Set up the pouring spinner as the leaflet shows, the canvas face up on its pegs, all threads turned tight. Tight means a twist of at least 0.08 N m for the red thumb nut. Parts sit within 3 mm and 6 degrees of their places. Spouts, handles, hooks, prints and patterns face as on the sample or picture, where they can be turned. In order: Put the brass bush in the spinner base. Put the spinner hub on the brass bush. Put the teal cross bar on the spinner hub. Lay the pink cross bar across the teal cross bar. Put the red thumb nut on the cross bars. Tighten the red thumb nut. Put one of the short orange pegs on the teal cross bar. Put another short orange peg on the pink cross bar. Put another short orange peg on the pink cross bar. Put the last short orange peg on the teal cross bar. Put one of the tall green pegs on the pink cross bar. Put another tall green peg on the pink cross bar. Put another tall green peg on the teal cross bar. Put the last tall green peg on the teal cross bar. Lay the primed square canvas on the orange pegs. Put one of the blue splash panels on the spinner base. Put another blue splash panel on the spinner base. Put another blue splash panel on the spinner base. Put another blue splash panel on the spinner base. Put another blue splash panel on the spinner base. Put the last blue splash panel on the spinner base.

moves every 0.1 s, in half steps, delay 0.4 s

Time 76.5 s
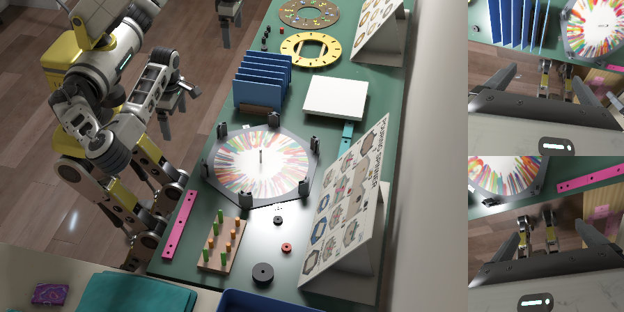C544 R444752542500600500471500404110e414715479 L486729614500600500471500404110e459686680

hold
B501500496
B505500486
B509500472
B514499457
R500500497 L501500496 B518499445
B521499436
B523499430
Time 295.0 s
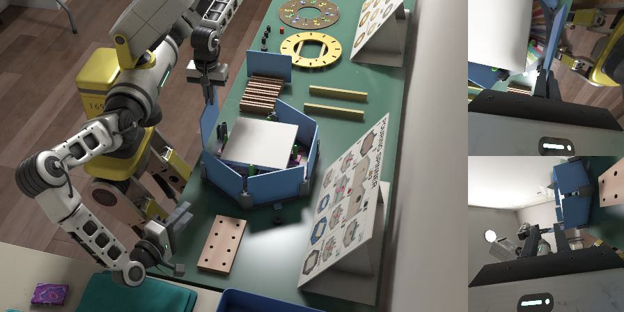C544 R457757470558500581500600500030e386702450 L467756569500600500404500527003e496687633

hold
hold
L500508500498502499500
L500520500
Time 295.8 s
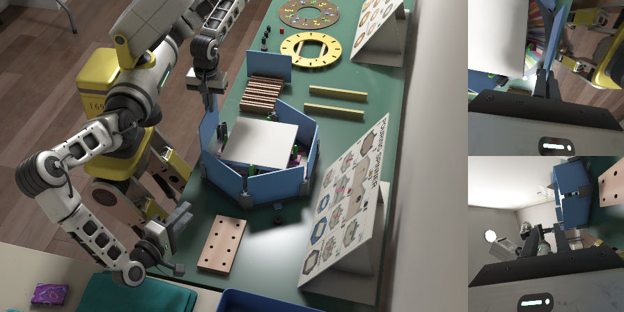C544 R457757470558500581500600500030e386702450 L467762568500600500404500529003e497689631

L500510500
Le497496498
hold
hold
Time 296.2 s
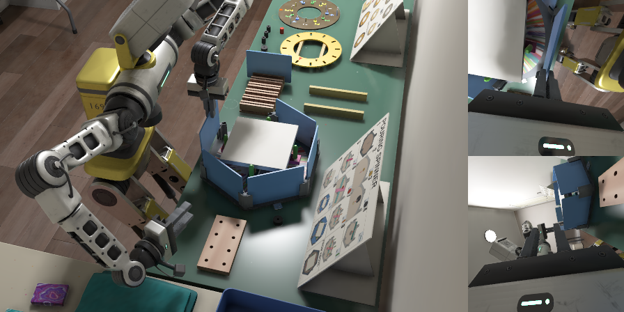C544 R457757470558500581500600500030e386702450 L467767568500600500404500529003e499692630

L500508500
L500520500
L498536499
L498544499
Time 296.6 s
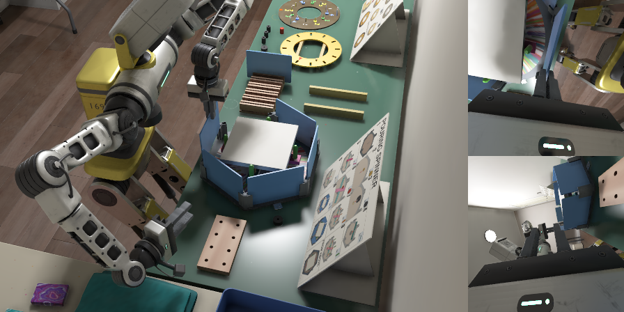C544 R457757470558500581500600500030e386702450 L467768568500600500404500529003e499691629

L498538499
L500526500
hold
L500504500500500500513
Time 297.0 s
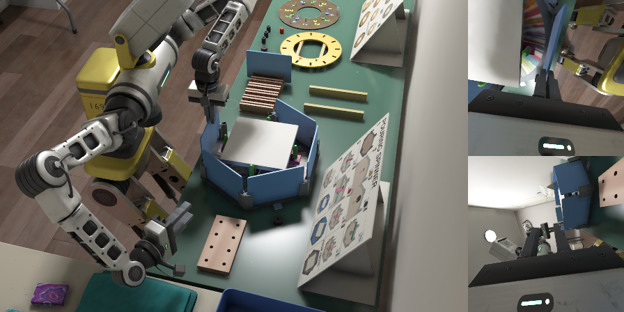C544 R457757470558500581500600500030e386702450 L467774568500600500404500529003e500693628

hold
hold
hold
L500496500
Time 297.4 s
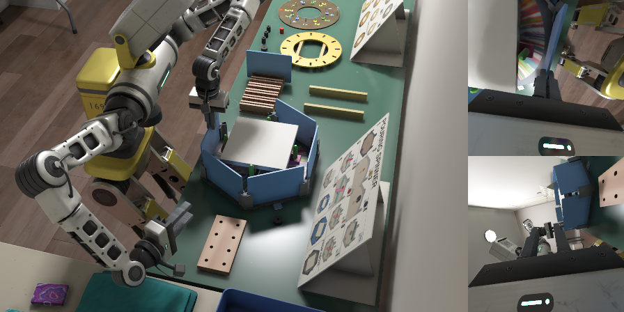C544 R457757470558500581500600500030e386702450 L467778568500600500404500529003e501696625

L500486500
L503470502e489482514
L507446513500494500500e482472539
L514428528500486500500e477472563
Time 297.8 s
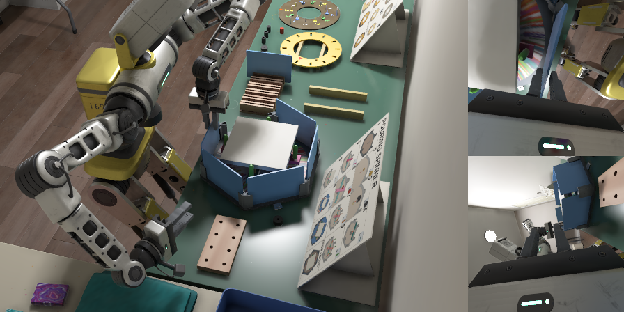C544 R457757470558500581500600500030e386702450 L467779568500600500404500529016e501696625

L522428550500476500500e472480589
L532438567500468500500e467490606
L537452574502462501500e466504607
L537466576502462501500e462514602
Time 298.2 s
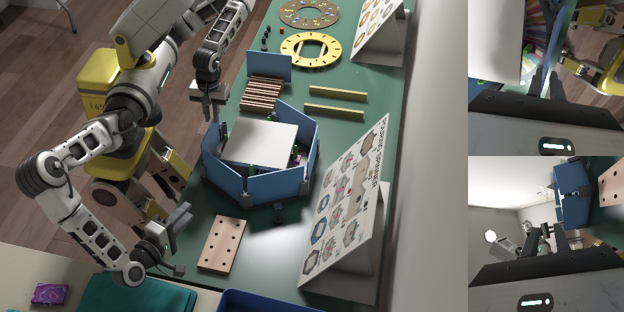C544 R457757470558499581500600500030e386702450 L468770570500600499403500526016e499693629

L537478576502462501500e460524598
L539484578500462500500e455530592
L539488578501462498500
L537492576501462498500
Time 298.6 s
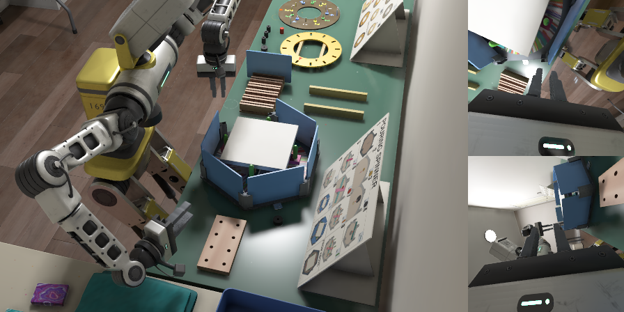C544 R457757470558499581501600500030e386702451 L475758583500600499400500502016e493691650

L537496576502462501500
L540498576502462501500
L540502576501462498500
L539504578501462498500
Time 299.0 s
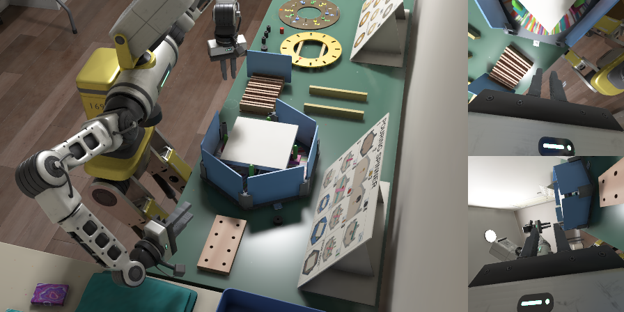C544 R457757470558499581501600500030e386702450 L483754600500600499403500475016e483697671

L539506578503462500500
L537510576503462500500
L539512575501462498500
L539514578501462498500
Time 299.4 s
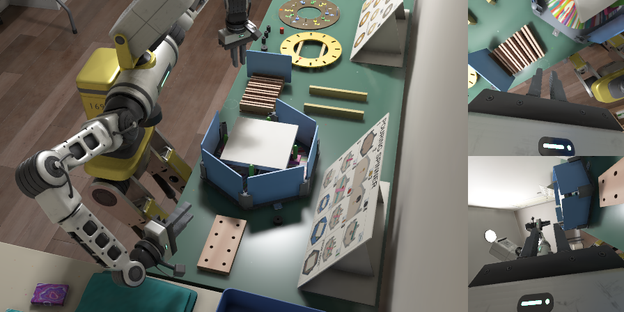C544 R457757470558499581500600500030e386702450 L491754616500600499414500449016e473708684

L539516578500462500500
L539520575502462501500
L539526575503462500500
L537530574501464498500
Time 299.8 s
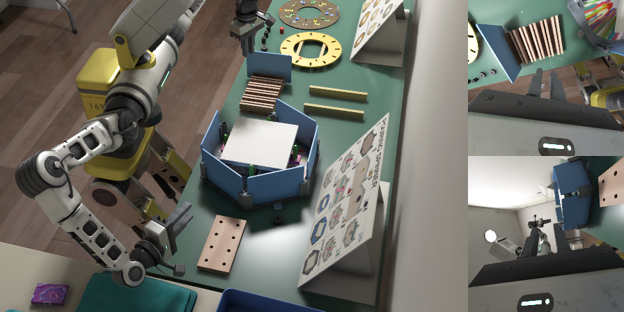C544 R457757470558499581500600500030e386702450 L499756633500600499432500427016e464719692

L531534564501468498500
L525536549501474498500
L517532531501484498500
L508526516
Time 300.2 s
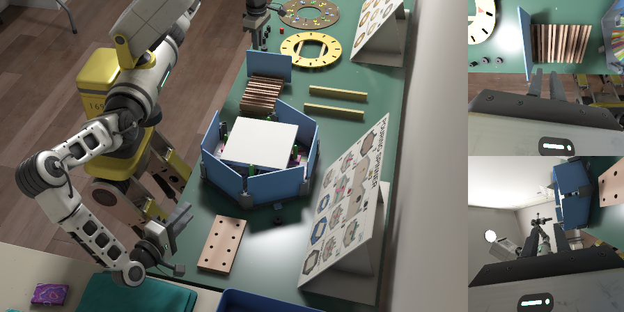C544 R457757470558500581500600500030e386702450 L507761649500600500455500411016e456727695

L504516505500498500500
L502508501
L501502498
hold
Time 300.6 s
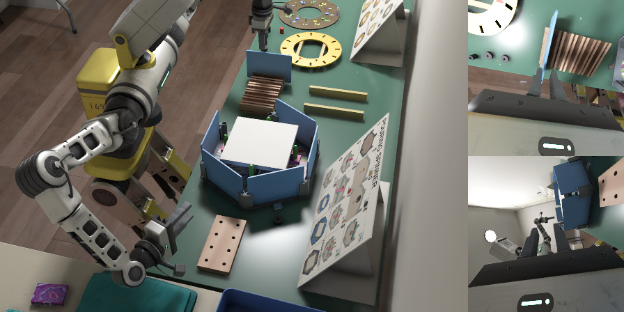C544 R457757470558500581500600500030e386702450 L511768658500600500470500405016e452731696

hold
hold
L500506500
L500516500
L498528499
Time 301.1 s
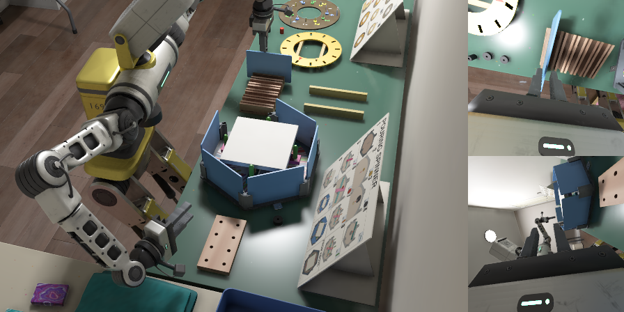C544 R457757470558500581500600500030e386702450 L511770659500600500470500405016e452731697

L498536499502498501500
L500532500
L500522500500500500500
L500510500
L500504500
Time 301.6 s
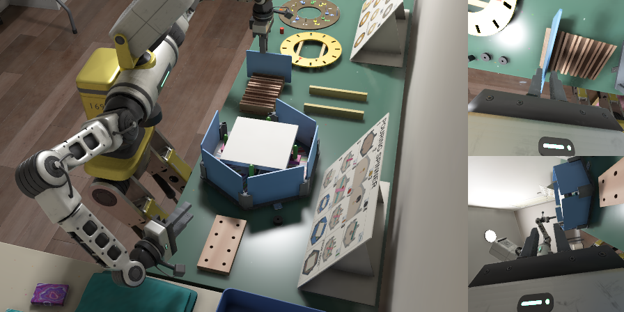C544 R457757470558500581500600500030e386702450 L511773659500600500470500405016e451731697

hold
hold
L499500502500500500484
hold
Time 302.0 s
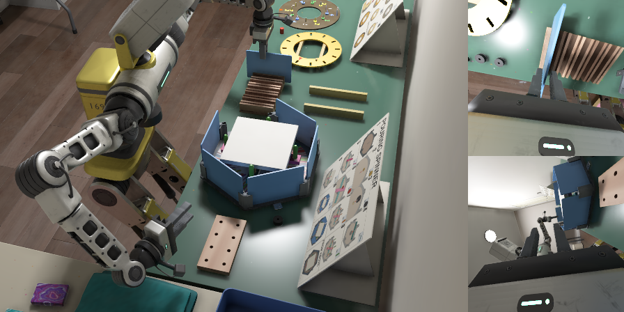C544 R457757470558500581500600500030e386702450 L511778659500600500471500404016e451732697

hold
hold
L500498500
L501486498
L501470498
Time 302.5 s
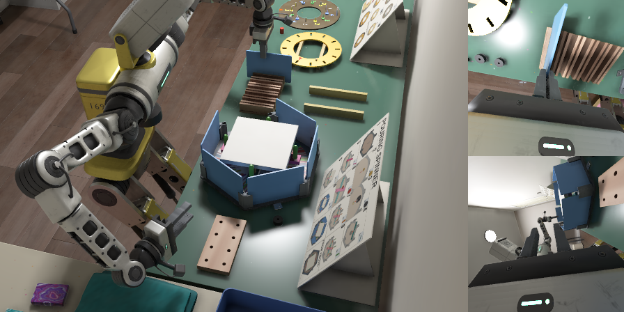C544 R457757470558500581500600500030e386702450 L511778659500600500471500404003e451732697

L501444498
L499426494
L492422471500494500500
L483432444500486500500
L475448421500482500500
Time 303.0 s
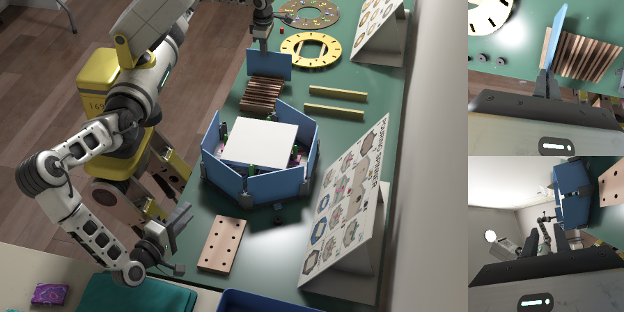C544 R457757470558500581500600500030e386702450 L511776659500600500471500404003e451731697

L469462406500480500500
L467474399500478500500
L468482397498478499500e550450470
L467488394497478500500e554442463
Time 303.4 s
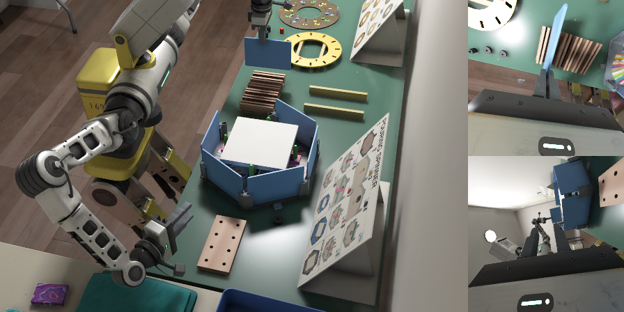C544 R457757470558500581500600500030e386702450 L510760653500600500475500403003e456727695

L467490394499476502500e558438454
L467496394499476502500
L467500394498476499500
L467504394498478499500
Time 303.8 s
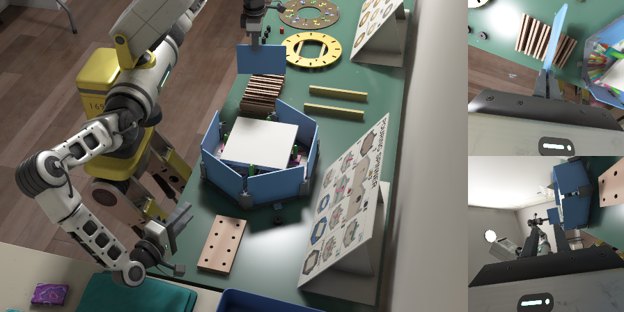C544 R457757470558500581500600500030e386702450 L503754632500600501491501400003e466719691

L469508396497478500500e556448417
L472516411497480500500e544456423
L479522431498484499500e534470436
L489528461e522490461
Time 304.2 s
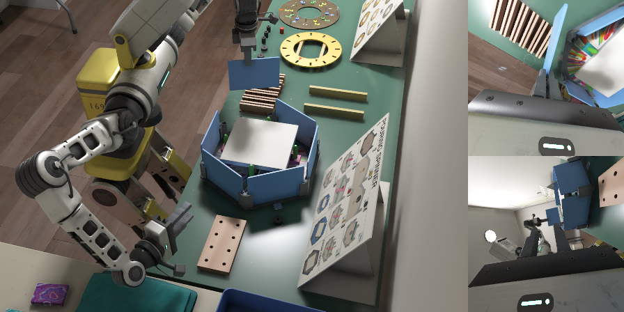C544 R457757470558500581500600500030e386702450 L496753610500600501508501400003e479706679

L497526485499498502500
L500518497
L503510500
L503504500
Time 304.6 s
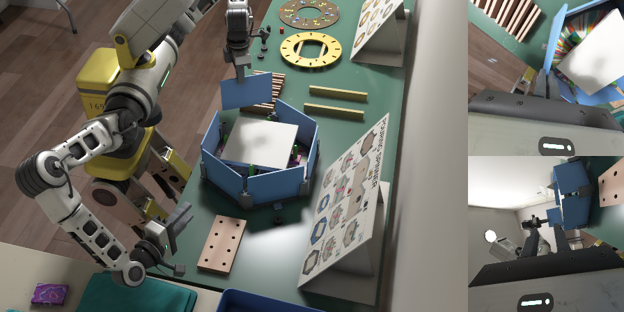C544 R457757470558500581500600500030e386702450 L490756591500600501522501402003e489697663

hold
hold
L500508500
L499518502500498497500
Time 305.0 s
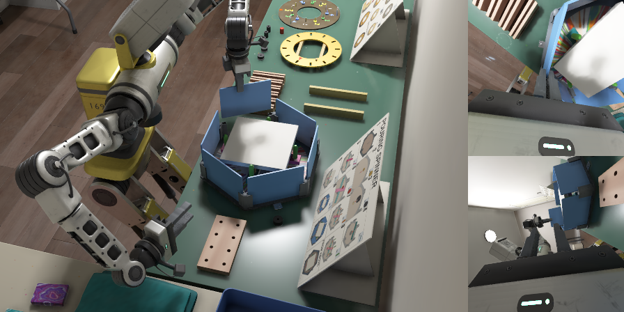C544 R457757470558500581500600500030e386702450 L490760589499600500523500403003e491698661

L499526502
L500526500
L500524500
L498518499
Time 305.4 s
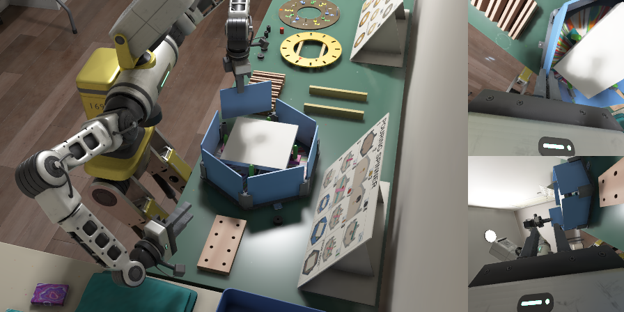C544 R457757470558500581500600500030e386702450 L490762589500600500523500403003e491698661

L498510499
hold
hold
hold
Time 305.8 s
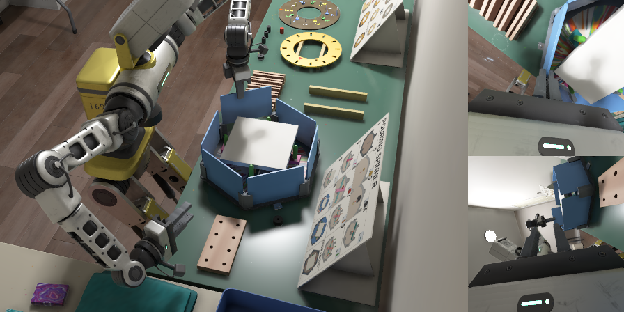C544 R457757470558500581500600500030e386702450 L490767589501600500524500403003e493700661

L500508500
L500520500
L502536501
L502544501
L500538500
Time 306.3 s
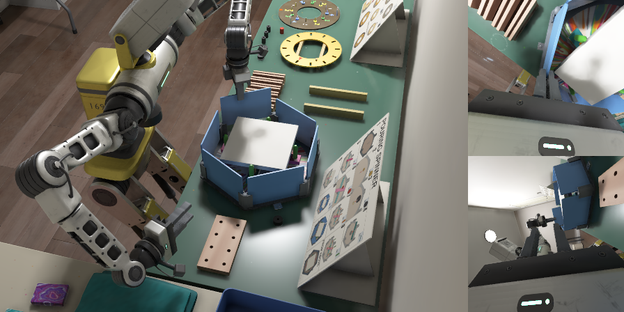C544 R457757470558500581500600500030e386702450 L490768589501600500524500403003e493701660

L500524500e505504494
L500510500
L500504500500500500513
L500502500
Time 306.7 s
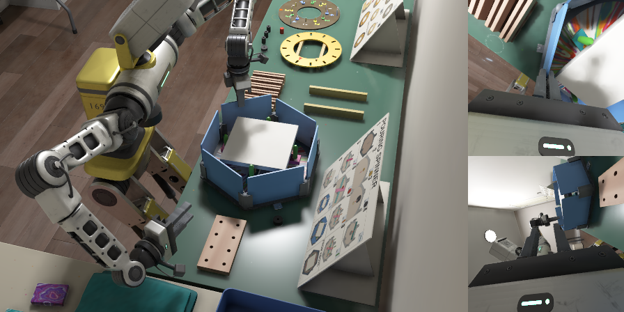C544 R457757470558500581500600500030e386702450 L490776589501600500523500403003e495704660

hold
hold
L500498500
L500490500
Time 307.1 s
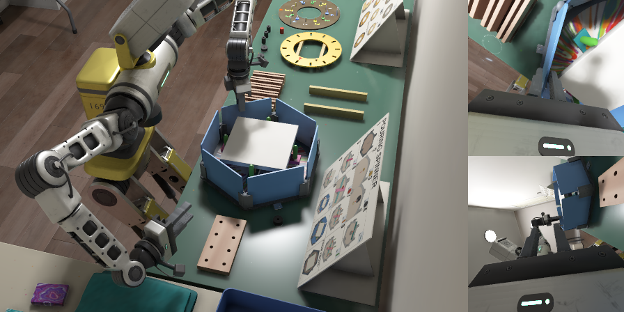C544 R457757470558500581500600500030e386702450 L490779589500600500523500403016e496705659

L500478500
L502464501
L502454507
L508454526
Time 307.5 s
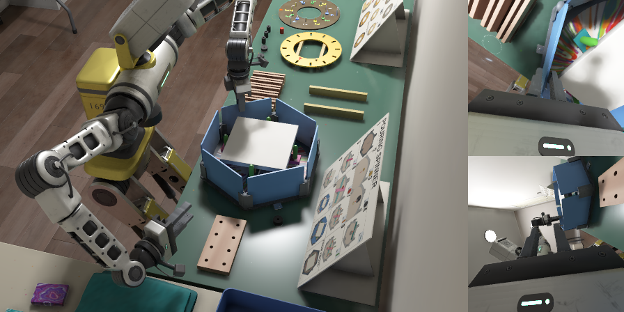C544 R457757470558500581500600500030e386702450 L490778589500600500523500403016e496705659

L515458549500500500534
L521462571
L525466582
L524472581e441526568
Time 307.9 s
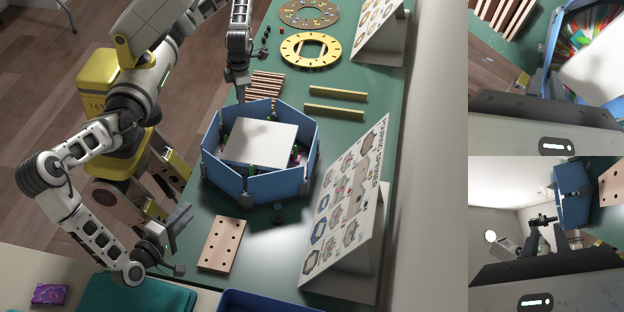C544 R457757470558499581500600500030e386702450 L490770590501600500523500403016e494702661

L521478571
L516486552
L510494533
L506498515
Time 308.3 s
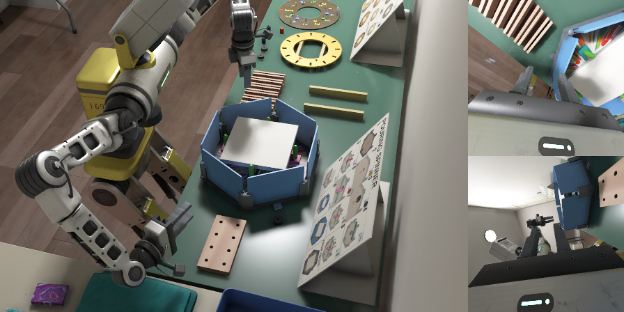C544 R457757470558499581501600500030e386702450 L495762606501600499523499403050e483706675

L502500504
hold
hold
hold
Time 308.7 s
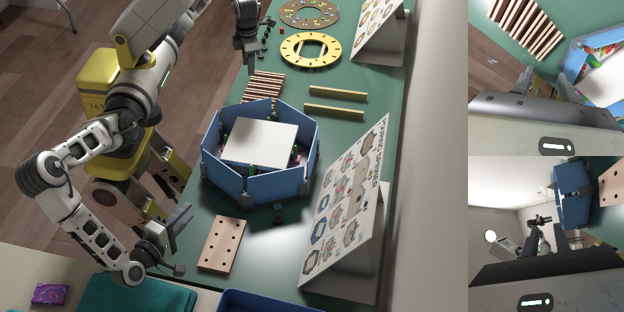C544 R457757470558500581500600500030e386702450 L497760616500600499523499403050e475711684

hold
hold
hold
hold
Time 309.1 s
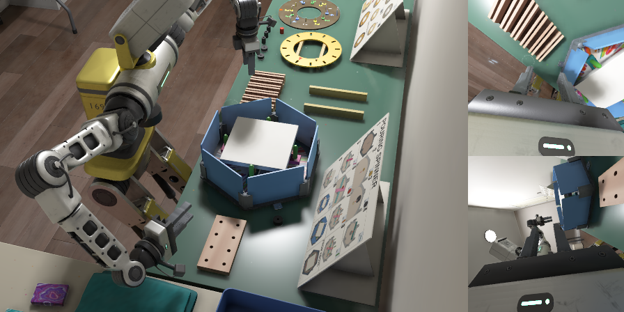C544 R457757470558500581500600500030e386702450 L498760616501600500523500403050e475711684

hold
hold
hold
hold
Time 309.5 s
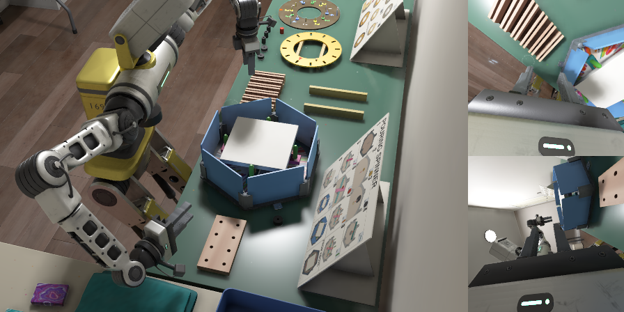C544 R457757470558500581500600500030e386702450 L498760616501600500523500403050e475711684

done
